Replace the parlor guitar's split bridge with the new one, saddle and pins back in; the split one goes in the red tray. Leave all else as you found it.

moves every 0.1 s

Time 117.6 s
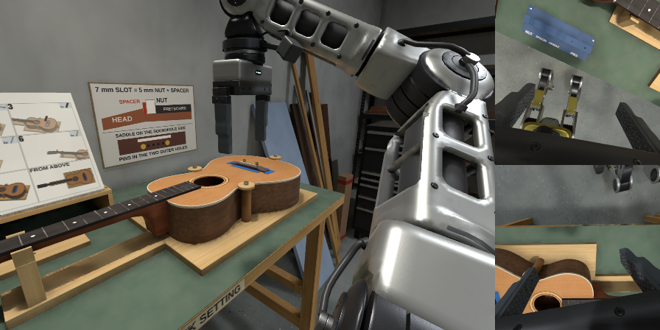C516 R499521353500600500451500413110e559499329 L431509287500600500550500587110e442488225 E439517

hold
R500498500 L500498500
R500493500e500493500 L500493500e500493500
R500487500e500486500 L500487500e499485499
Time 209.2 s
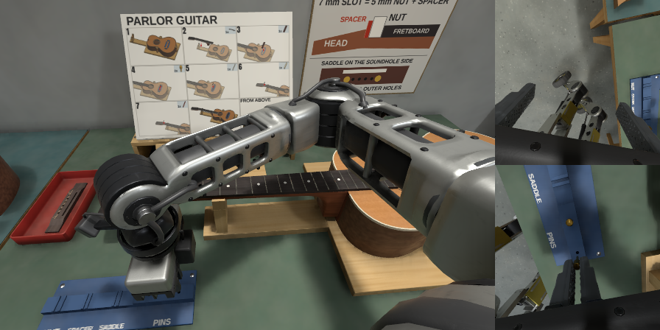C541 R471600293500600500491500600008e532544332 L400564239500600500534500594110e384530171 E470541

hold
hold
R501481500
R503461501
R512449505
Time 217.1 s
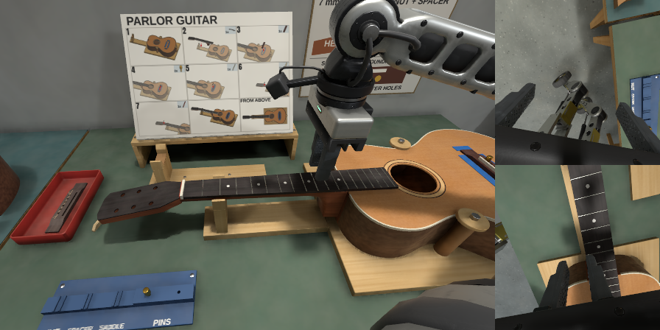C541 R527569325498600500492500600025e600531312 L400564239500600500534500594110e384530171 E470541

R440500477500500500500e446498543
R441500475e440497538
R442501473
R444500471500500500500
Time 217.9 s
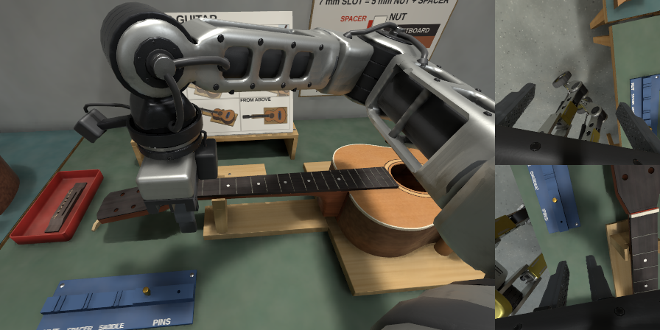C541 R477569301500600500492500600025e543528334 L400564239500600500534500594110e384529171 E470541

R450525476
R458539482
R467547488
R478548493500500500500
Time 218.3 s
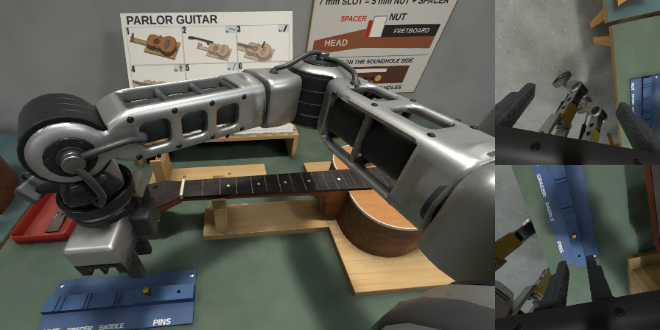C541 R461586293500600500492500600025e523535331 L400564239500600500534500594110e384529171 E470541

R488545497
R495536499
R499526500
R500516501
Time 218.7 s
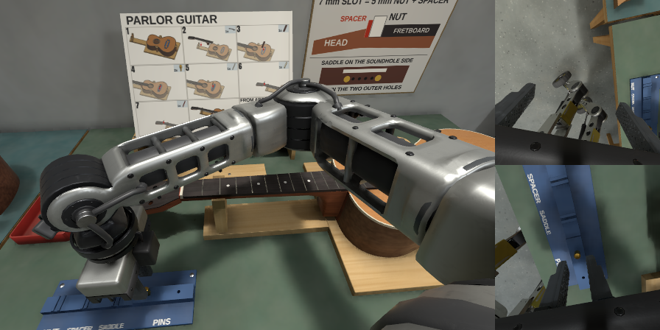C541 R458600292501600500492500600025e520543329 L400564239500600500534500594110e384529171 E470541

hold
hold
R500500500
hold
R500504500
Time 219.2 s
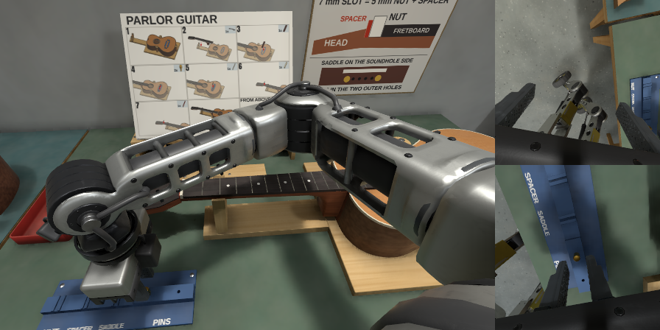C541 R458601293500600500492500600025e521544329 L400564239500600500534500594110e384529171 E470541

R500510499
R500513499
R499511499
R499507500
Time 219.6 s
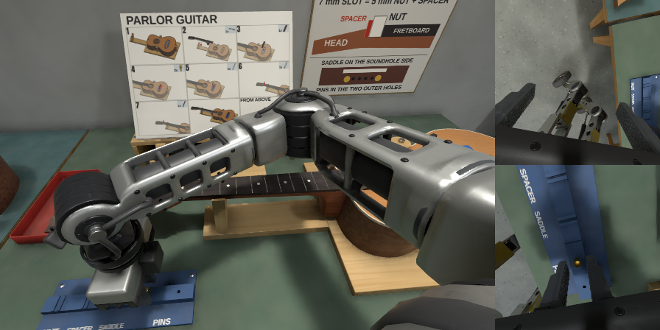C541 R458606292500600500492500600025e521547328 L400564239500600500534500594110e384529171 E470541

hold
hold
R500500500500500500476
hold
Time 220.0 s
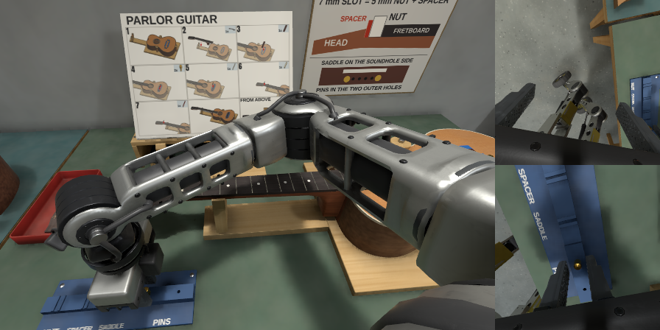C541 R458606292500600500492500600023e521547328 L400564239500600500534500594110e384529171 E470541

hold
hold
hold
R500495500
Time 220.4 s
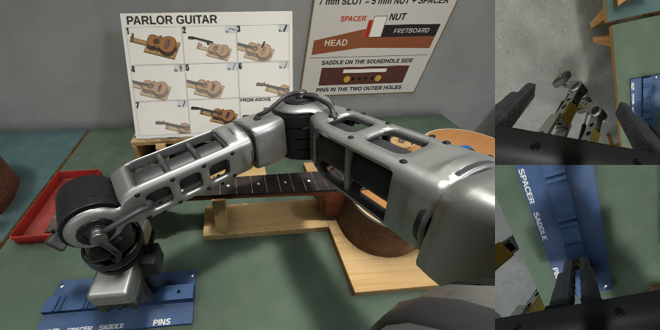C541 R458606292500600500492500600008e521547328 L400564239500600500534500594110e384529171 E470541

R500489500
R500484500
R500483500
R500489500
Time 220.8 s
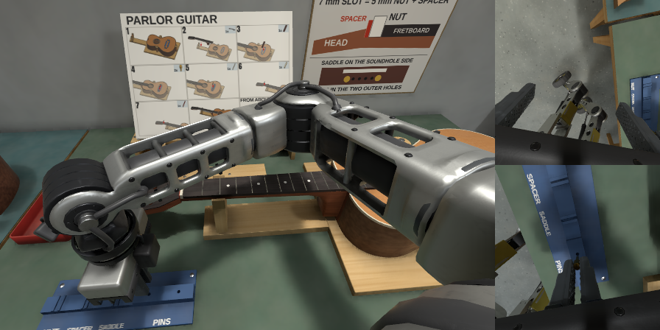C541 R458600292500600500492500600008e520544328 L400564239500600500534500594110e384529171 E470541

hold
hold
hold
R501481500e500486502
R504461501
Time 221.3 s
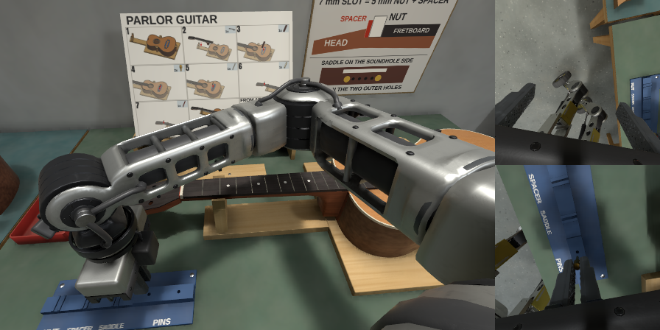C541 R458597292500600500492500600008e520541329 L400564239500600500534500594110e384529171 E470541

R513449504
R524446507499500500500
R536451514
R545462520
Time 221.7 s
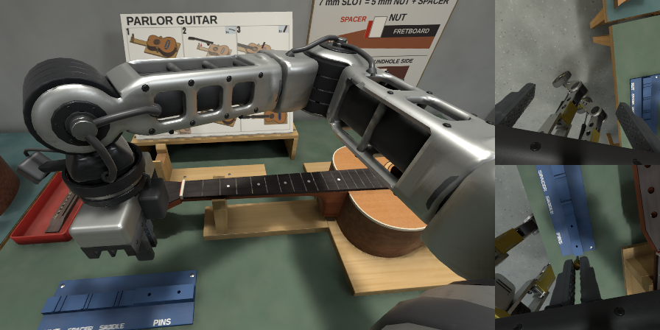C541 R468575296499600500491500600008e530530333 L400564239500600500534500594110e384530171 E470541

R551477527500500500500
R555491532
R556498535
R556500536499500500500
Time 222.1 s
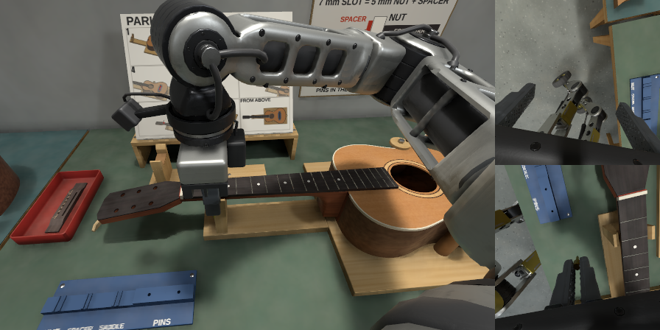C541 R491568309498600500491500600008e557529334 L400564239500600500534500594110e384530171 E470541

R556501536
R557501536
R556500536
R555500535
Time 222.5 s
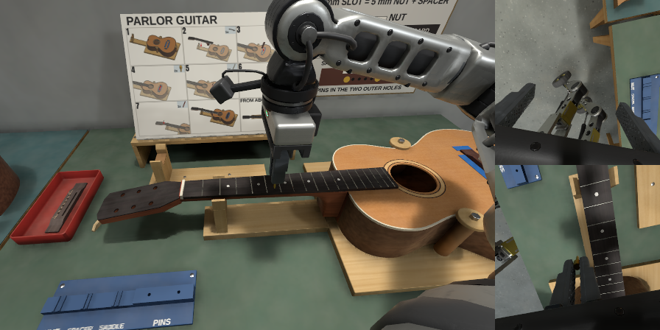C541 R515568324498600499491501600008e586531323 L400564239500600500534500594110e384530171 E470541

R555500535500501500500
R555500535
R555500536
R555500536
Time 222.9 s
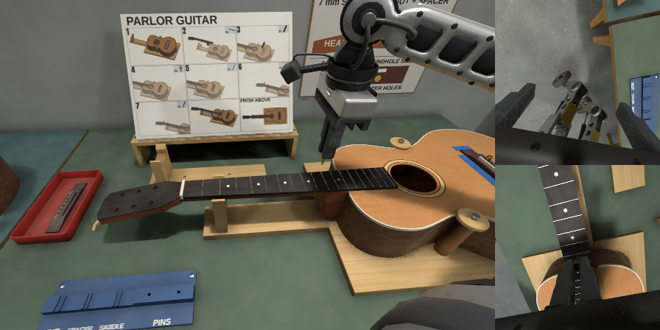C541 R539568340497600498492501600008e603531309 L400564239500600500534500594110e384530171 E470541

R556500535501500500500
R557500532
R559499527500500500500
R561499521500500500500
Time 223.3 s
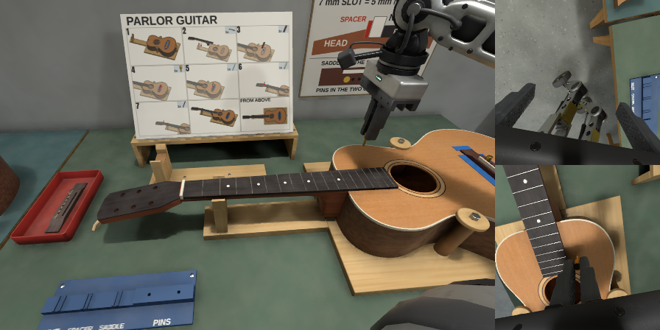C541 R564568353496600499492501600008e610530299 L400564239500600500534500594110e384530171 E470541

R563499511
R564499502e513499476
R564499493500500500500e514501471
R563499485e512499471
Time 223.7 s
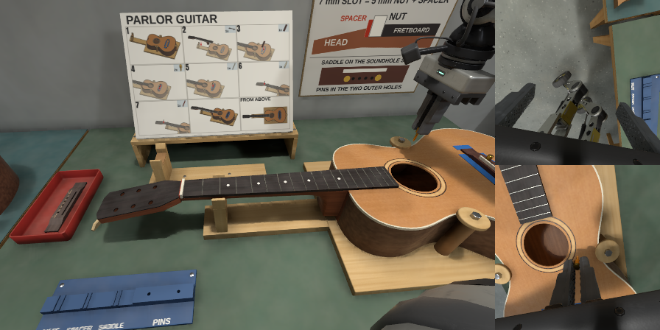C541 R592567355496600499492501600008e616529288 L400564239500600500534500594110e384529171 E470541

R561498478500500500500e512499466
R559498473
R557499473500500501500e507492469
R553500474e505491475
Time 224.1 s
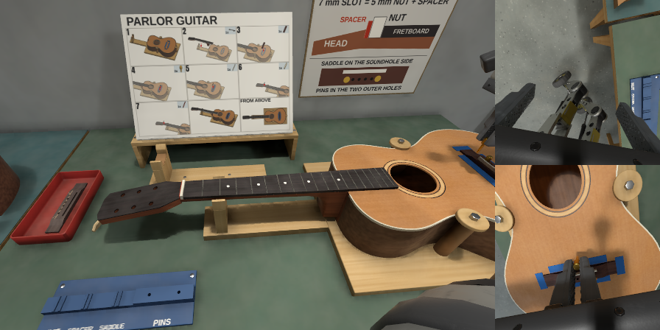C541 R618567344495600499492501600008e620527274 L400564239500600500534500594110e384530171 E470541

R542507479e503494481
R530516485
R516519493
R504517498
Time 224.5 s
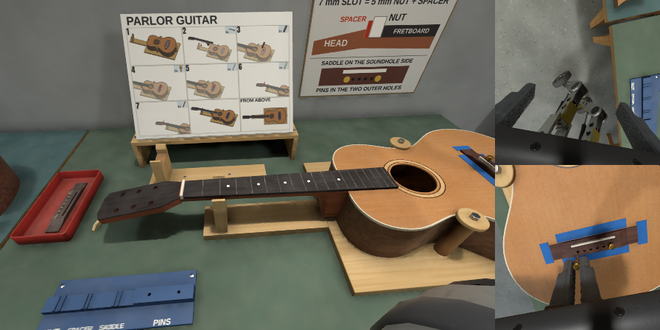C541 R632572337494600499492501600008e621526268 L400564239500600500534500594110e384530171 E470541

R500511500
hold
hold
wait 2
R499502500
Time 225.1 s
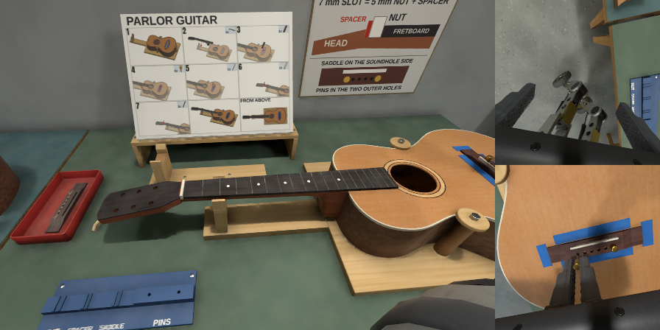C541 R632575337495600499492501600009e621526267 L400564239500600500534500594110e384530171 E470541

R499504501
R500504501
R500504500
R500504500
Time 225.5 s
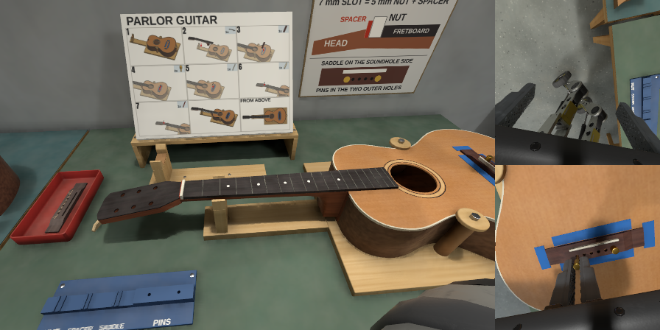C541 R632577337495600499492501600009e621526267 L400564239500600500534500594110e384530171 E470541

R500503500
R500502500
hold
hold
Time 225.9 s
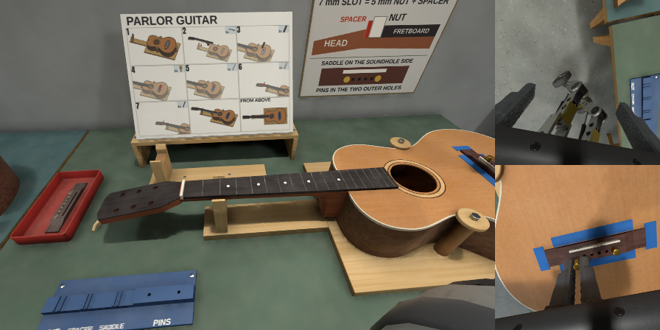C541 R632578337495600499492501600009e621526267 L400564239500600500534500594110e384530171 E470541

R500504500
R500507500
R500509500
R500509500
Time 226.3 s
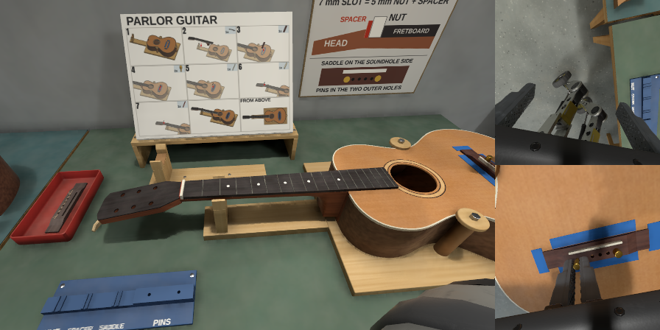C541 R632580337495600499492501600009e621527267 L400564239500600500534500594110e384530171 E470541

R500507500
R500505500
R500503500
hold
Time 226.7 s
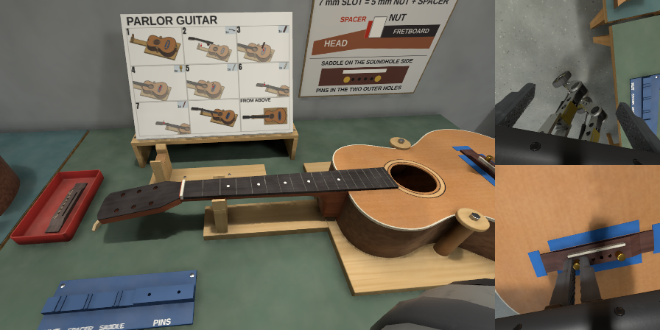C541 R632583337495600499492501600009e621527267 L400564239500600500534500594110e384530171 E470541

hold
R500502500499500500516
hold
hold
hold
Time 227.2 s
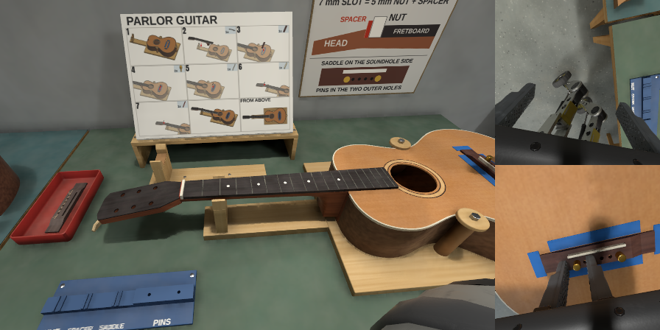C541 R632583337495600498492502600025e621527268 L400564239500600500534500594110e384530171 E470541

R499491500
R498475500e500501500
R493463499500500500540
R484459498500499500540
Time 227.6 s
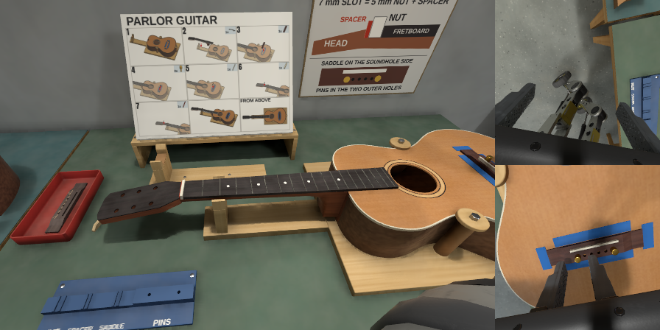C541 R630574337495600498492501600045e621527268 L400564239500600500534500594110e384530171 E470541

R479461497500500500540e499487498
R480466498500500500540e498480498
R486477499500500500540e498483500
R493490500e499492501
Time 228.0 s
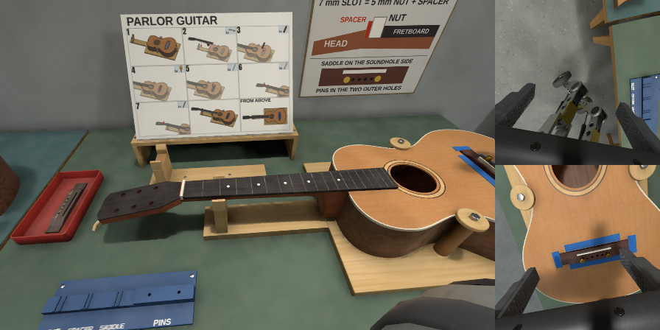C541 R623559336495600499492501600110e620520267 L400564239500600500534500594110e384530171 E470541

Re499496499
R500501500
hold
hold
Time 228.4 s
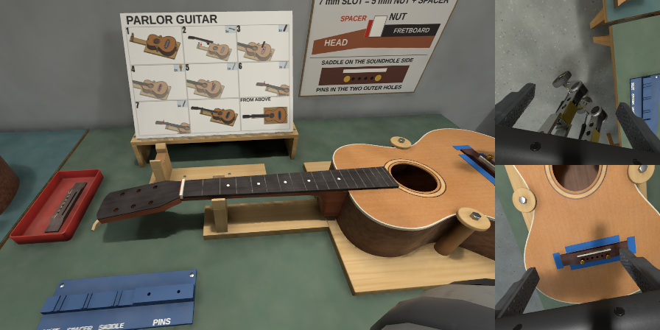C541 R622558336495600499492501600110e620519267 L400564239500600500534500594110e384529171 E470541

hold
hold
hold
hold
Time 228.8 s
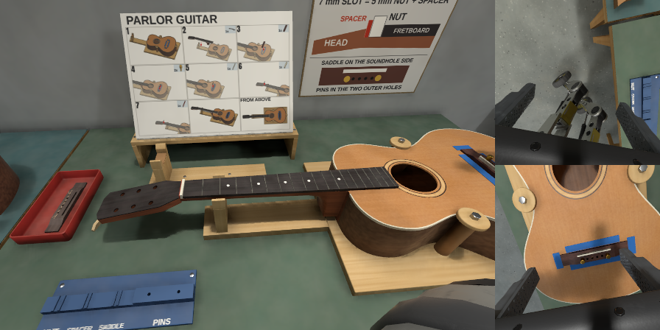C541 R622559336495600499492501600110e620519267 L400564239500600500534500594110e384529171 E470541

hold
hold
hold
hold
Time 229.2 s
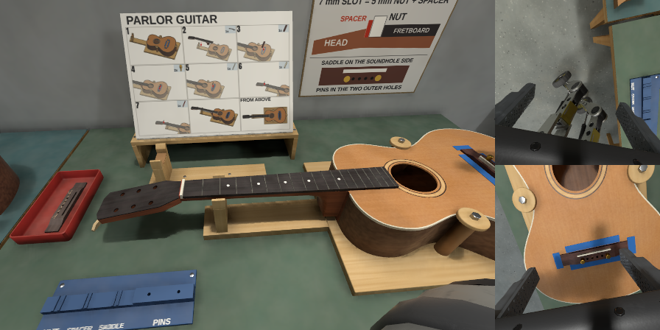C541 R622559336495600499492501600110e620519267 L400564239500600500534500594110e384529171 E470541

done
